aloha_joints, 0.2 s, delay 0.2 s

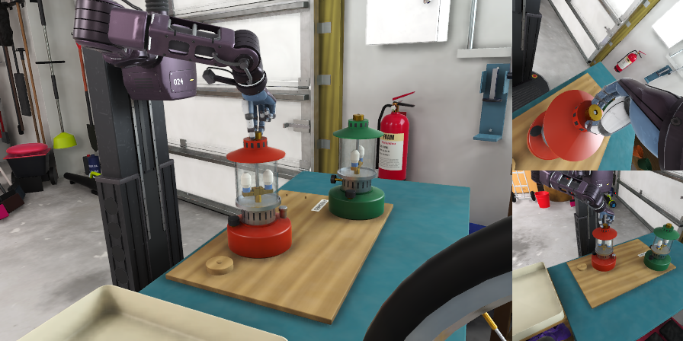R joints 102 57 -113 98 132 -63 -75, 443 -177 1110, -1 0 -100, -19 98 0, 29, tips 12 19 104, 20 60 105, 5 60 105, -8 34 53, -18 34 48. Torso joints 805. Base. Camera 870 -968 1281, -46 84 -28, 88 47 -4
[1.784, 0.991, -1.965, 1.710, 2.298, -1.102, -1.302, 0.35, 0.012, 0.019, 0.104, 0.020, 0.060, 0.105, 0.005, 0.060, 0.105, -0.008, 0.034, 0.053, -0.018, 0.034, 0.048, 0.805, 0.000, 0.000, 0.000]

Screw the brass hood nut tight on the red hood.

[1.736, 0.887, -1.917, 1.575, 2.341, -1.331, -1.606, 0.36, 0.012, 0.019, 0.104, 0.020, 0.060, 0.105, 0.005, 0.060, 0.105, -0.008, 0.033, 0.054, -0.017, 0.033, 0.050, 0.805, 0.000, 0.000, 0.000]
